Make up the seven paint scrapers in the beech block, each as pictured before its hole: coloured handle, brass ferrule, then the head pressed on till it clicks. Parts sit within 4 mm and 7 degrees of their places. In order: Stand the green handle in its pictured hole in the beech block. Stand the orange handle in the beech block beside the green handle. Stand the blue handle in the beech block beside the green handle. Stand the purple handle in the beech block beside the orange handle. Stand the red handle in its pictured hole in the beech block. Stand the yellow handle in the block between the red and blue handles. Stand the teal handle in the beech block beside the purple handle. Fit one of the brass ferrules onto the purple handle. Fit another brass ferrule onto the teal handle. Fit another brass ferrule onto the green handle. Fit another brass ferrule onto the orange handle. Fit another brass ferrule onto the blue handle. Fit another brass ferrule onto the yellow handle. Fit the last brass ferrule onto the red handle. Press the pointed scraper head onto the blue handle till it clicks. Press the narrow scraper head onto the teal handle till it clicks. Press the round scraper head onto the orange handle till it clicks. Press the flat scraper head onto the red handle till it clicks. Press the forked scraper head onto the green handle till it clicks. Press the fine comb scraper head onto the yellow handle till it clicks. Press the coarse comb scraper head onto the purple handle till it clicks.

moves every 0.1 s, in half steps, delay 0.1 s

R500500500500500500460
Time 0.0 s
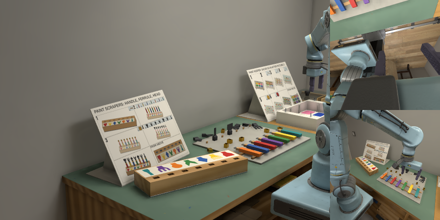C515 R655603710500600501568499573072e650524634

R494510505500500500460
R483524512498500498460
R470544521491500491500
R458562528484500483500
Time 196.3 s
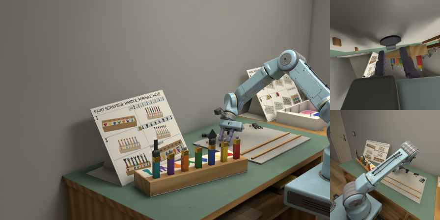C515 R561662722466573440588501452030e634575720

hold
hold
R498504496502504500500
R495510492504506500500
R495514488504506500500
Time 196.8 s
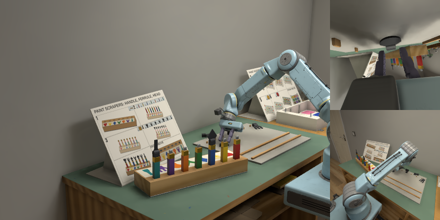C515 R561662721465573442587502450030e634575720

R495516486
R497514488
R497510490
R497506494
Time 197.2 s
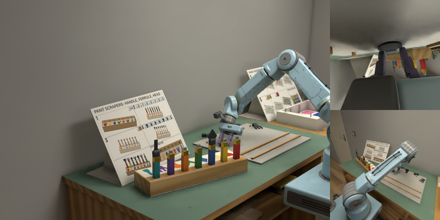C515 R560665719464574443586502448030e633575720

hold
hold
hold
hold
R500500500502500500470
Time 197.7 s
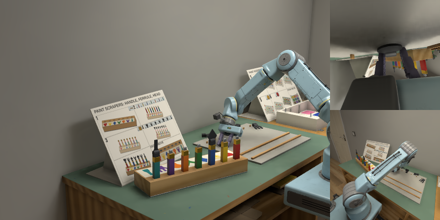C515 R560666718464574443586502449030e633575720

hold
R500500500500500500500
hold
hold
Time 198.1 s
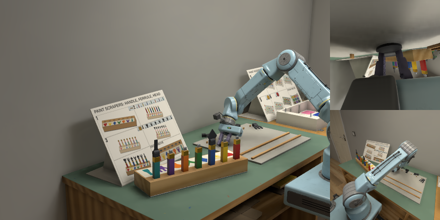C515 R560666718464574443586502449021e633575719

hold
R498490500
R496470500
R483452490502498498500
R462442476504492496500
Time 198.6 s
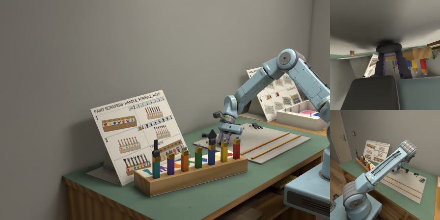C515 R559662718464574444586502449021e632571717

R440440465511482487500
R430440458520470476500
R427444451527462471500
R431450446533460469500
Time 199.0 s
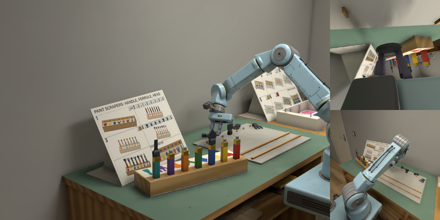C515 R546648710483584448593496464021e615566703

R432452440539460470500
R437458432544460476500
R445464425546462480500
R450468418549464485500
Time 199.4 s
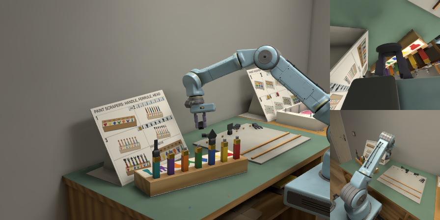C515 R532638697514596475598483489021e596566682

R456472414549464491500e458486396
R461474409552464495500e470482396
R463478405552464501500e482478393
R466478401551464509500
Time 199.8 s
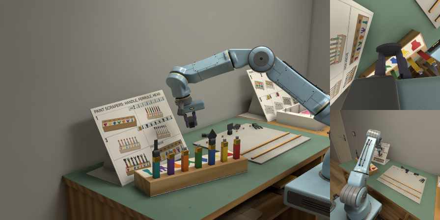C515 R522632678522596517597477507021e589562659

R474480400550466515500
R480484399546466520500
R484486395545466526500
R490486396541466530500
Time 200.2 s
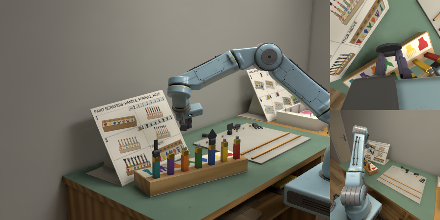C515 R516628655501584554595483525021e592555636

R496488394535464533500
R500490390531464535500e533482427
R502494393525470532500
R503500407514482521500
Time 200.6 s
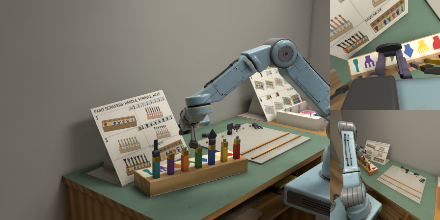C515 R515625632466564569588497547021e598551620

R504508431507490511500
R503520464
R499520490
R500512498
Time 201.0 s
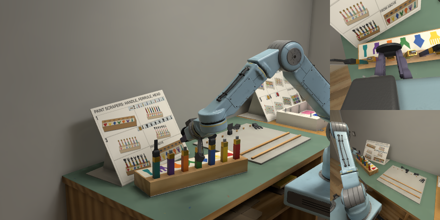C515 R516628620457557570585501552021e598553614

hold
R500502500
hold
hold
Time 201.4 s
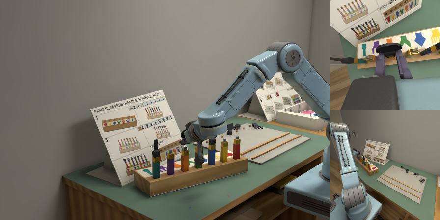C515 R516629619457557570585501552021e597554614

hold
R498506500502500500500
R496512502504498500500
R498516500
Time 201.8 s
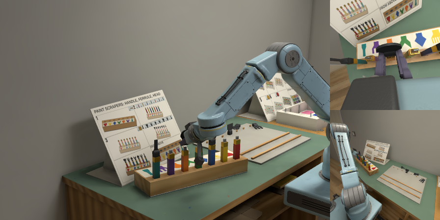C515 R515630620457556570585500553021e597555613

R500516500
R500514500
R498510500
R500508500
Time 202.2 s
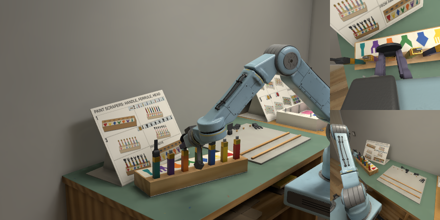C515 R515633620456556571585500553021e595556613

hold
hold
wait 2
R500508500
R500514500
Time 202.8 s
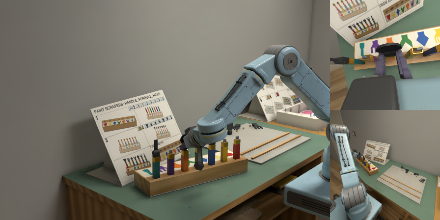C515 R515633620456556571585500553021e595556613

R498518500
R498520502
R498516502
R500516500
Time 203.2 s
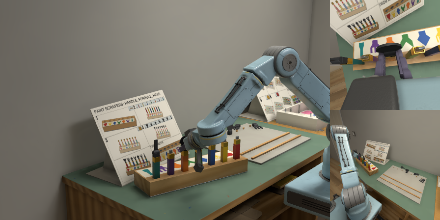C515 R515635620456555571585500553021e595557612

hold
hold
R500508502
R500502502
R500496502
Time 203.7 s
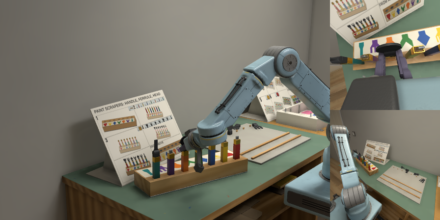C515 R515635620456555571585500553021e595557612

R500494500
R500494500
R500496500
hold
